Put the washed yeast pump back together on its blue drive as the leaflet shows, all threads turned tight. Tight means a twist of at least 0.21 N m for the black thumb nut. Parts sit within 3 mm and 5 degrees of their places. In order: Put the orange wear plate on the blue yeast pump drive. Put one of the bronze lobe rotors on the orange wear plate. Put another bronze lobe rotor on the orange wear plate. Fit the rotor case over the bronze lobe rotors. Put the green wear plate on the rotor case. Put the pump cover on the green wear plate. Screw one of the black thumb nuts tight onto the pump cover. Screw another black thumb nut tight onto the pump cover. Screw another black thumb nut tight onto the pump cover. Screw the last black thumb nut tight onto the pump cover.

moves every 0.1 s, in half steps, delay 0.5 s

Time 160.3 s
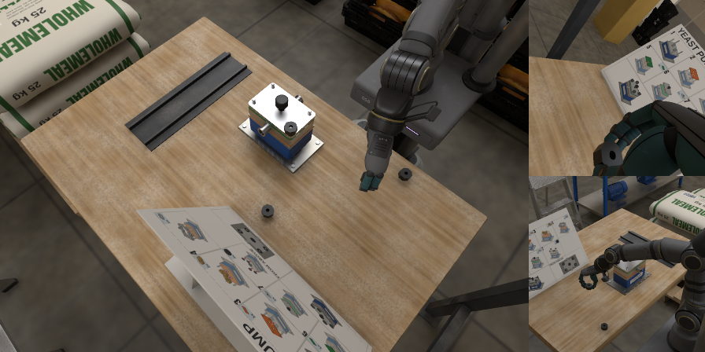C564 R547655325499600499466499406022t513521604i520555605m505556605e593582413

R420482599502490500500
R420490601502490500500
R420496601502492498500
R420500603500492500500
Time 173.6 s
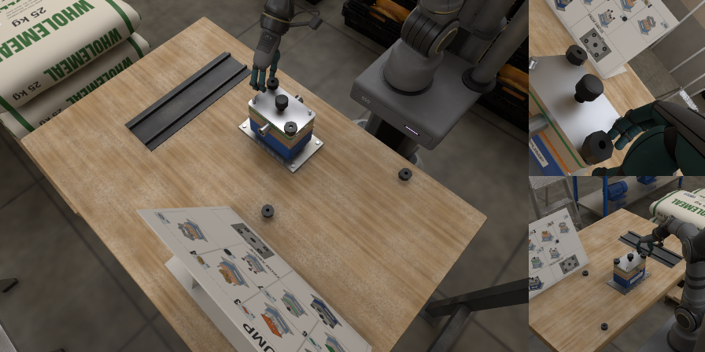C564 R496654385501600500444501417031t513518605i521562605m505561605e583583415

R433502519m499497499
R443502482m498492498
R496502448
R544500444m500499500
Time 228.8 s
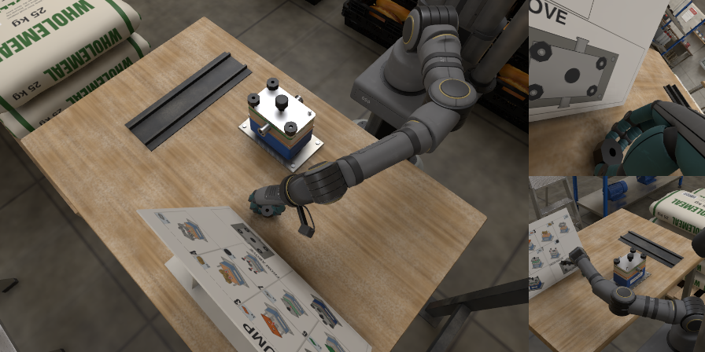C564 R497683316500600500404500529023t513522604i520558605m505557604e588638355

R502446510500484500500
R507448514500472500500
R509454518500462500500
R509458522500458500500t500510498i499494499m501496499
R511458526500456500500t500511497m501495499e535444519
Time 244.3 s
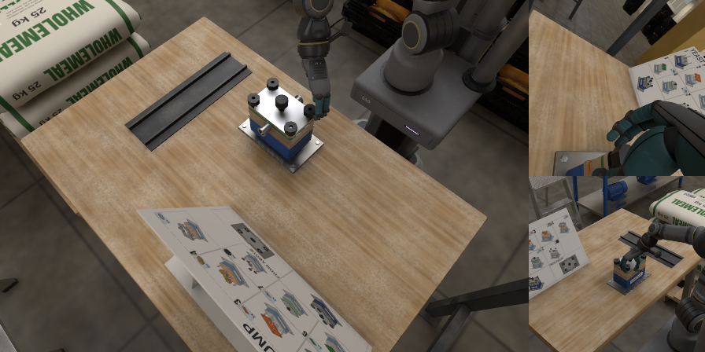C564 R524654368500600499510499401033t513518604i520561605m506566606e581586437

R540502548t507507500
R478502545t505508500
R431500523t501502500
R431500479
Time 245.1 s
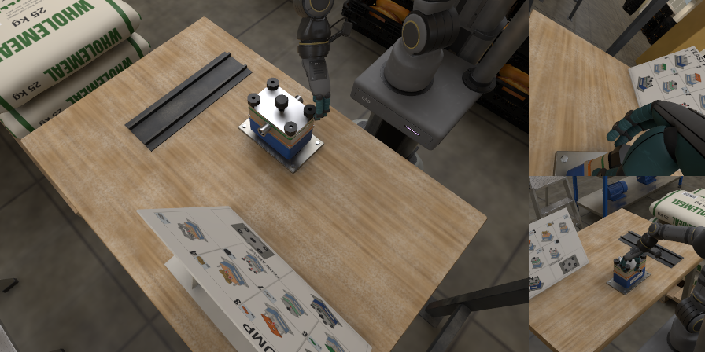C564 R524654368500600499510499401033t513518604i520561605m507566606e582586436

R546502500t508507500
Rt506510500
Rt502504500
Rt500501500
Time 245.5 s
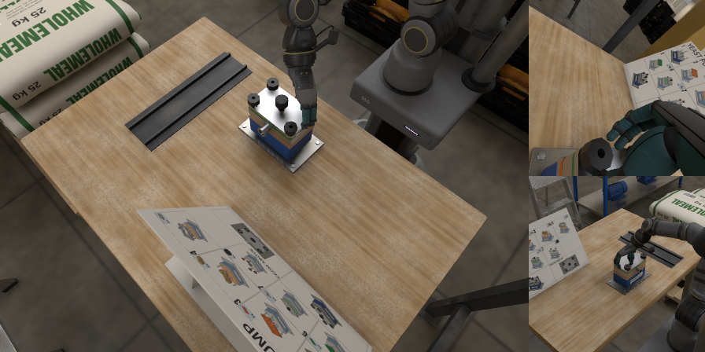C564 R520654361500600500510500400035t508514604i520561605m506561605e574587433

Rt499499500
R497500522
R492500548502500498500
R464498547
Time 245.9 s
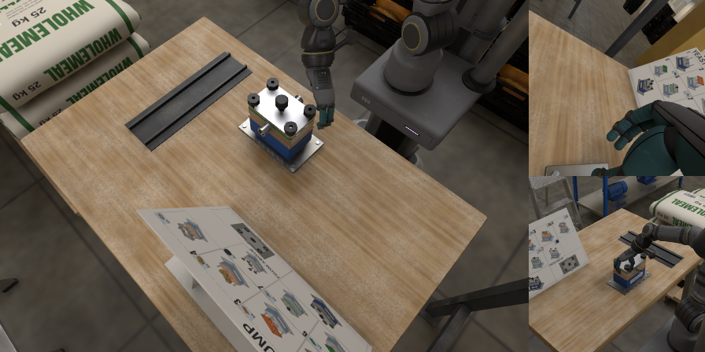C564 R527654361499600500510500400030t514518605i520561605m506561605e581585433

R431498521
R431500479
R458504452m498492498
R516500455
R565498477m500499500e552480494
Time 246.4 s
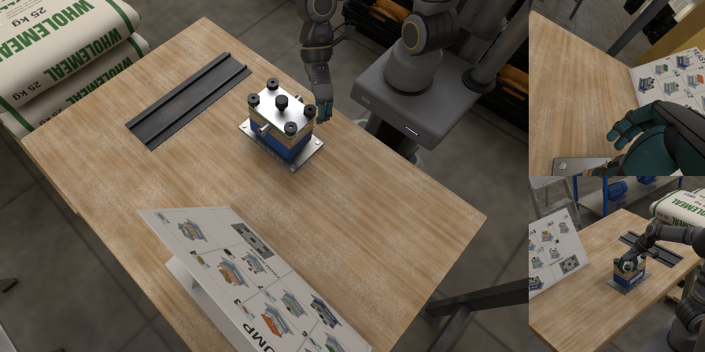C564 R526654367500600500510500400031t513518605i520561605m506561605e582585435

R567500519e559484524
R538502547t507507500m500501500
R478500545t505507499
R433500521t501502500
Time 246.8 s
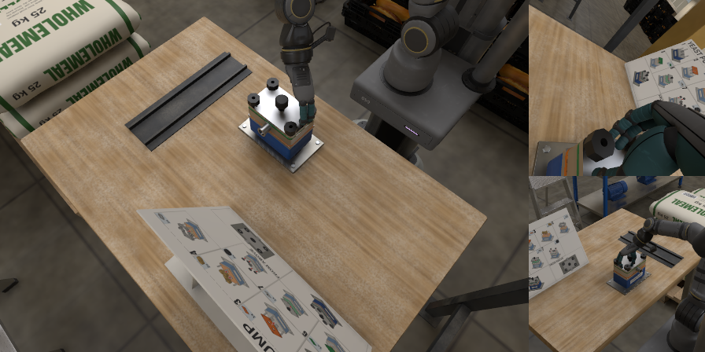C564 R517654363501600500510500401031t513518605i520562605m505561605e573588433

R433502479m500498500
R460504452m499492499
R518500455
R565496477m500499500
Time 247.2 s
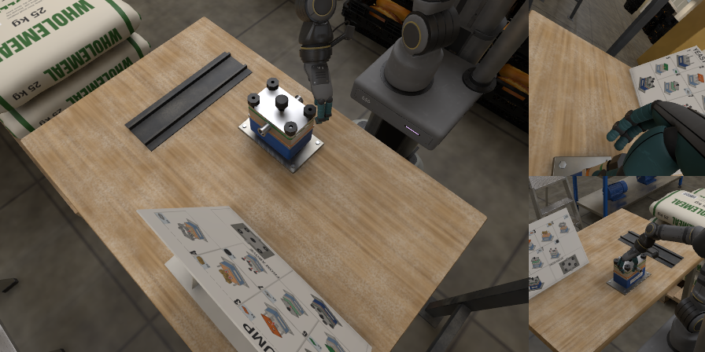C564 R526654367500600500510500400032t513517605i520561605m505561605e581586436

R567498519
R538502547t507507500
R478502545t505507499
R433500521t501502500
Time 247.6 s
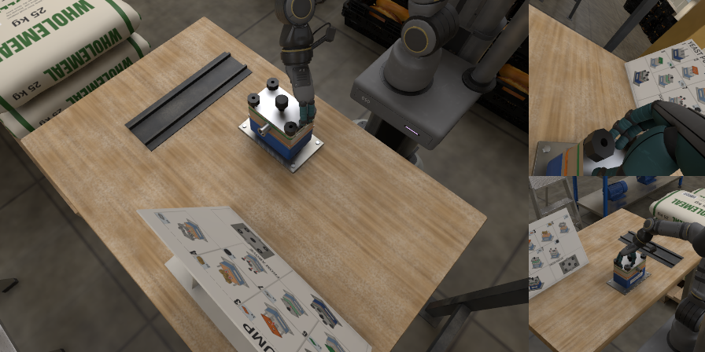C564 R517654363501600500510500401031t513518605i520562605m505561605e572588434

R433500479
R460502452m498492498
R514500457
R565498479m500499500e552482494
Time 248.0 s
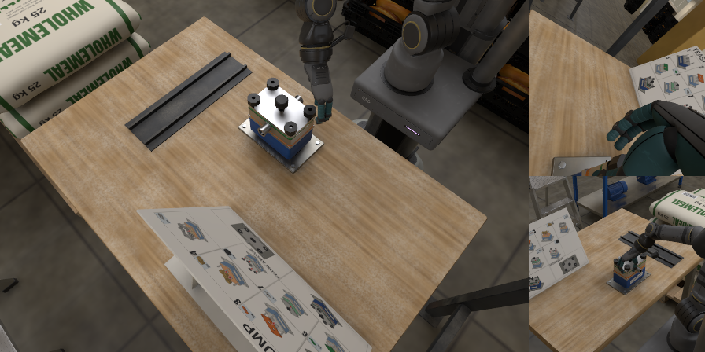C564 R526654366500600500510500400032t512517605i520561605m505561605e581585434

R567500519e561488524
R542502548t510505500
R482500545t511508500
R433500521t503502500
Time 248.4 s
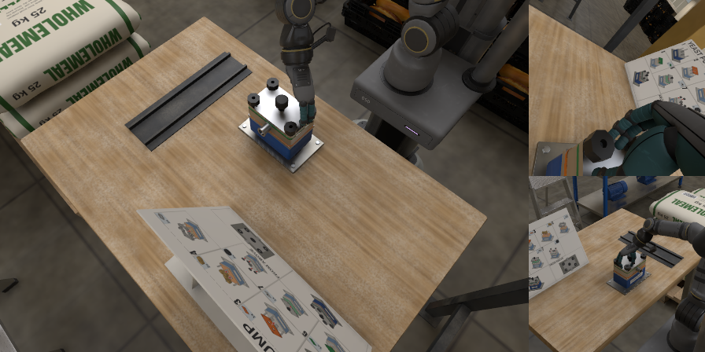C564 R517654363501600500510500401031t513518605i520562605m505561605e573588433

R431500479t499500500
R456502452t498499500
R514500455
R565498475
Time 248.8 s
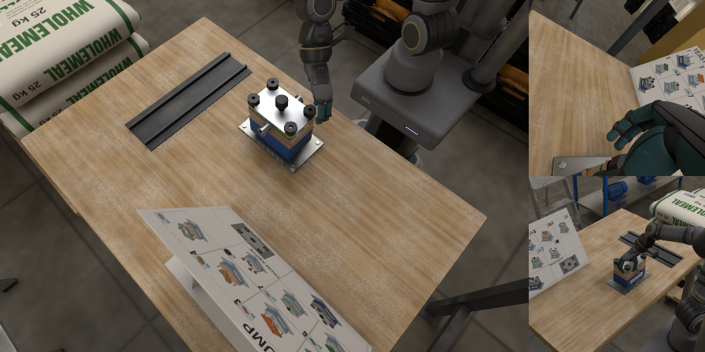C564 R526654367500600500510500400032t512517605i520561605m506561605e581586436

R550500506t501501500
R509502522t510506500
R479502519t512510500
Rt507508499
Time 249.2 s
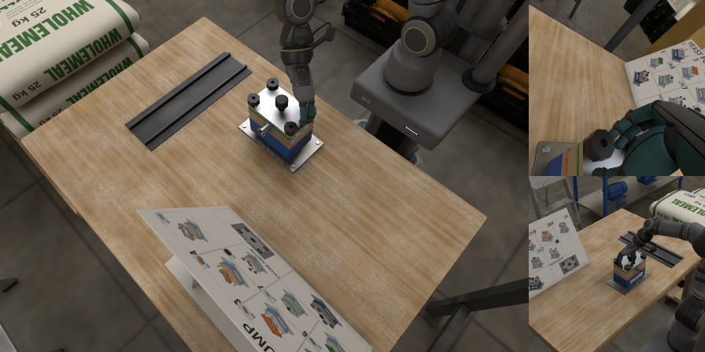C564 R517654363501600500510500401031t513518605i520562605m506561605e573588434

Rt501502500
Rt498499500
hold
R498500500
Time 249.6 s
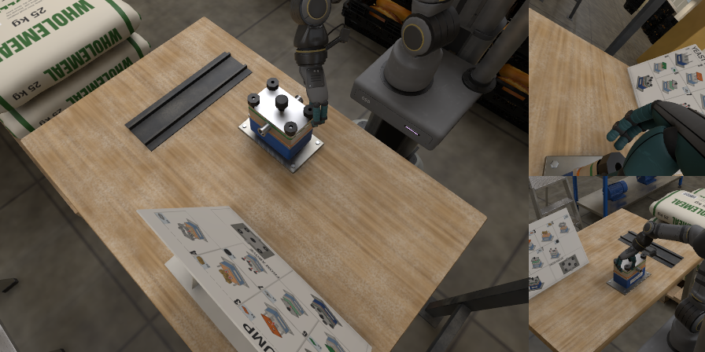C564 R523654364500600500510500400033t512515605i520561605m506561605e579586433

hold
Rt499504500i500496500m500495500
hold
Ri500495500m500495500
Rt500499500i500495500m500499500
Ri500495500
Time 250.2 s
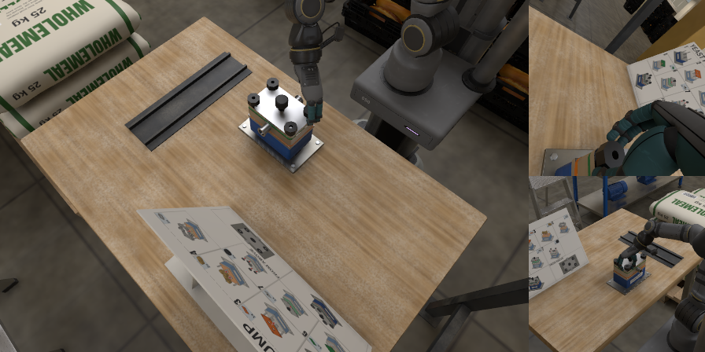C564 R522654364501600500510500400031t513518604i520561605m506561605e577587434

Rt501509498i499497499m500494498
Rt502521494i499493497m499489496
Rt502525492i498490496m499488495
Rt502523493m499488495
Rt503525491i498488496m499486494
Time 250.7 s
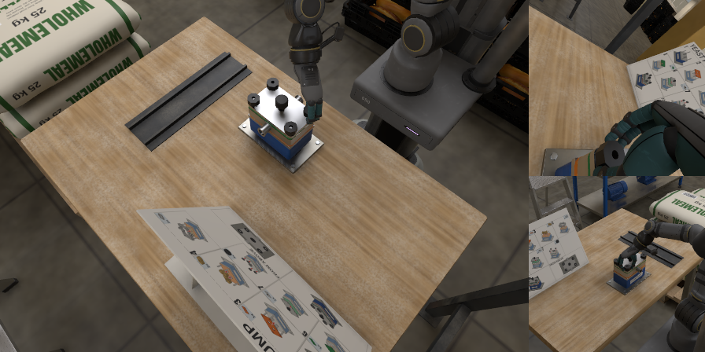C564 R522654364501600500510500400025t513519604i520556606m506558606e577587434

Rt503528489i498487495m499485493
Rt504531487i498485495m499483492
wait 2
R498496498500518500500
R498496498500534500500
R498498498500546500500
R498498498500548500500
R496498500500548500500
R496498500500548500500
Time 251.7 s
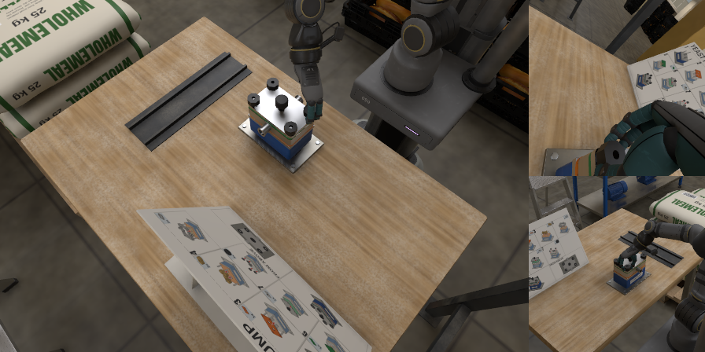C564 R522655365501600501510500401020t512522604i520554605m504556605e577587434

R496498500500550500500
R494498500500550502500
R494498500500550502500t511530487
R496498500500548500500
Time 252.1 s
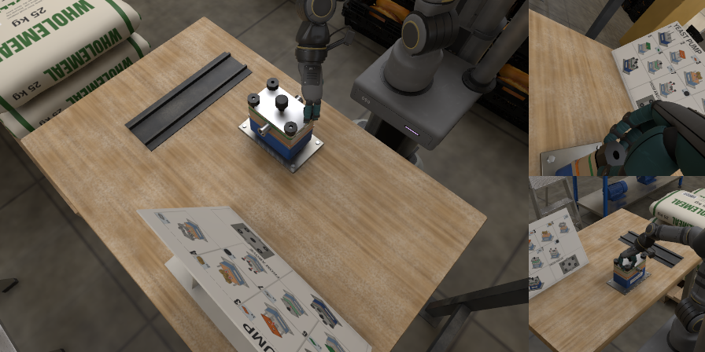C564 R522654365501600501487501401020t509522604i521554605m503556605e585584431

R496498500500550500500t514530487
R496498500500550500500
R496498500500550500500
R498498500500546500500t516530487i497486495
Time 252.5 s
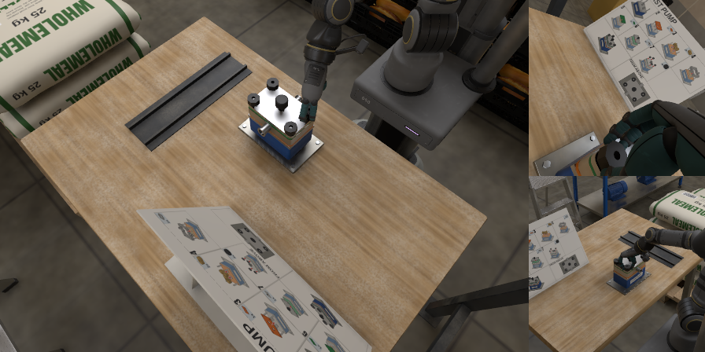C564 R522655364501600500458501409019t506523603i521554605m504556605e590583432

R498498502500538500500
R498498502500528500500t519531487
R498498502500522500500
R498500500500500500500t520531486i496486494
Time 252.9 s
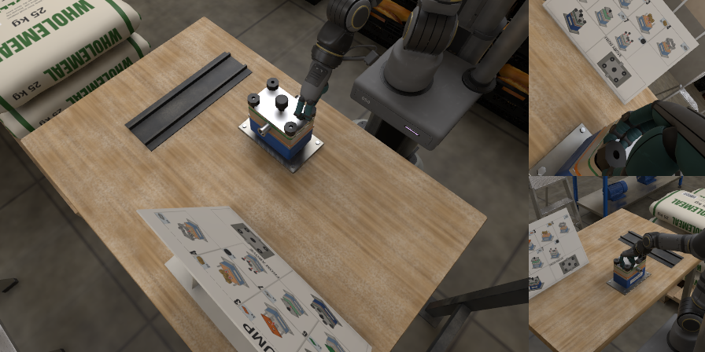C564 R522655364500600500433501426018t504523603i521553605m504556605e595583431

hold
Rt522531485
hold
hold
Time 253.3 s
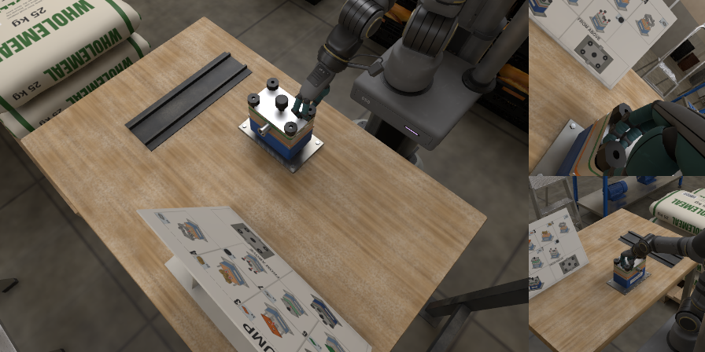C564 R521655364500600500418500443018t503524603i521552605m504556605e599583429

R498500500500510500500
R498500500500518500500t522532485i496485494
R498500500500526500500
R500500500500528500500
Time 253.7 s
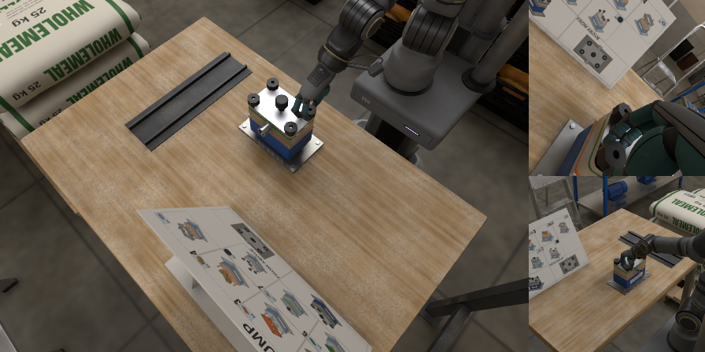C564 R521655364500600500418500442018t504523603i521553605m504556605e598583429

R500500498500526500500
R500500498500526500500
R500500498500526498500
R500500498500526498500
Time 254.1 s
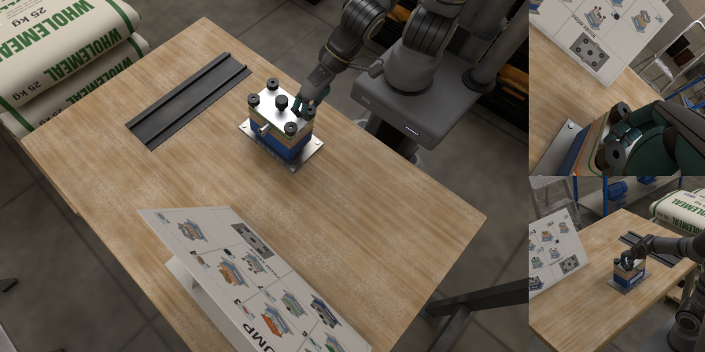C564 R521655364500600499415500447019t506523603i520554605m504555605e599582428

R500500498502520500500
hold
hold
hold
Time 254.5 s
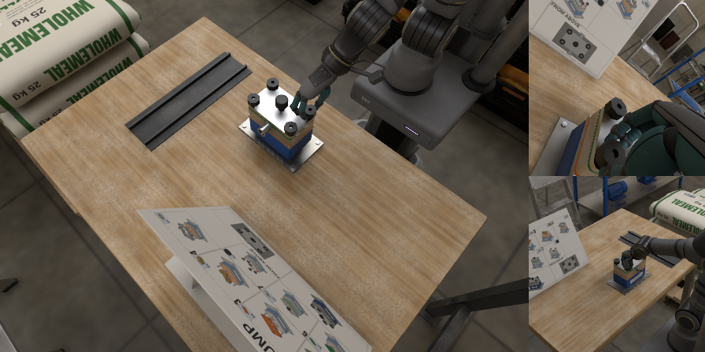C564 R521655365500600499408500460019t508523604i520554605m504555605e600582427

R500498500t513525491i498487495m500487495
Rt507509499i499495499m500496499
R500496500t500499500i500501500m500501500
R500494500t501499500i500502500
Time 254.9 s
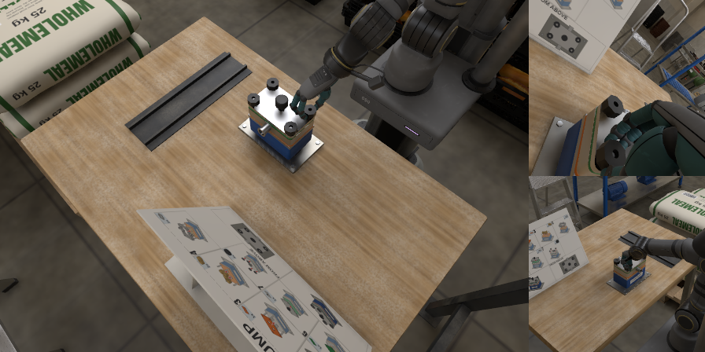C564 R521655364500600500405500469019t506523603i520554605m504556605e600582425

R500484500t502498500i499502500m500501500
R500472500t502498500i499502500m500501500
R500450502t503493500i499505500m500505499
R502426506t505490500i500510500m500510499
R517406517t505493501i500508500m501508500
R531398533t505497501i500504500m501503500
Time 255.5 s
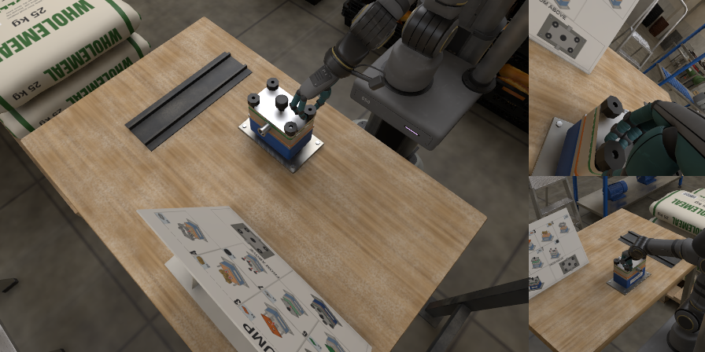C564 R521654364500600500405500470023t504521603i520556605m504558606e600582425

R546402546
R550414552t502501500
R546434546500500498500
R533452537
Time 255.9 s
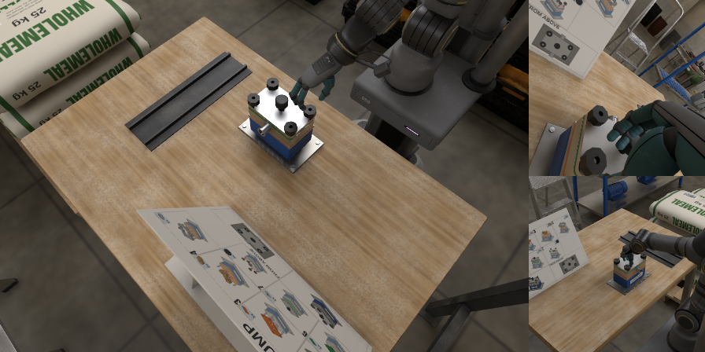C564 R522644365500600500405500470038t508514604i520564605m504565605e602583427

R519472521
hold
hold
hold
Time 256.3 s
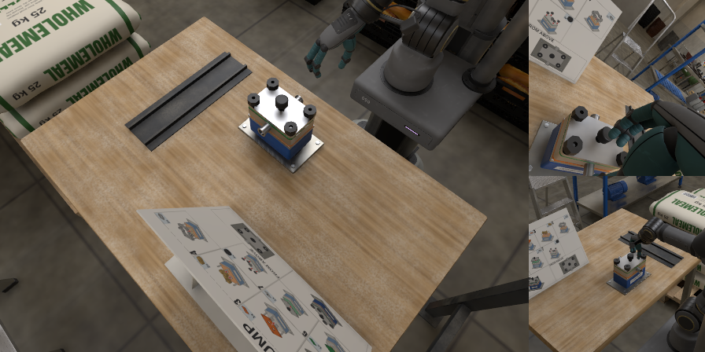C564 R530627373500600499405499470041t512513604i520566605m505566605e610586437

hold
hold
hold
R496502498
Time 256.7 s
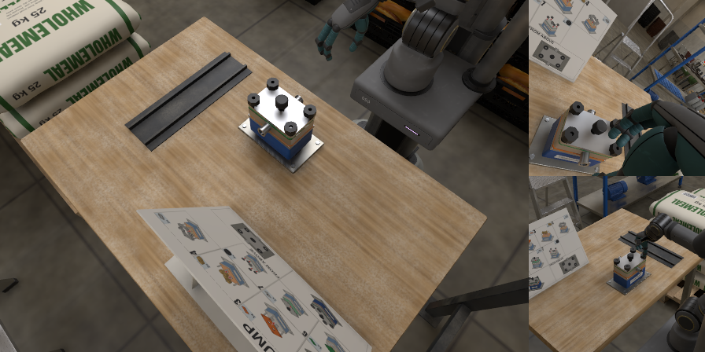C564 R534622377500600499405500470040t512513604i520566605m505566605e614588441

hold
hold
hold
hold
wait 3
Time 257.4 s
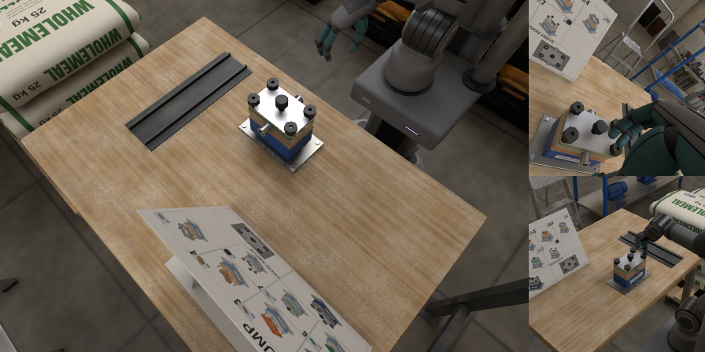C564 R534622377500600500405500470040t512513604i520566605m505566605e613588441

hold
hold
hold
hold
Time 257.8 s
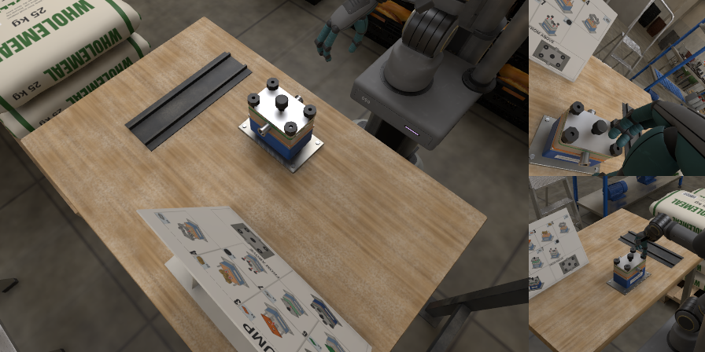C564 R534622377500600500405500470040t512513604i520566605m505566605e613588441

hold
hold
hold
hold
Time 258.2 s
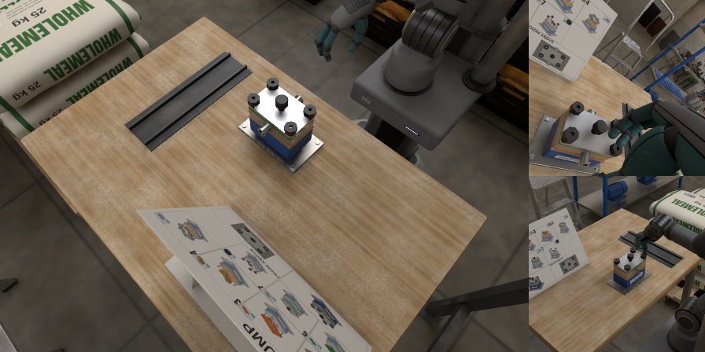C564 R534622377500600500405500470040t512513604i520566605m505566605e613588441

done
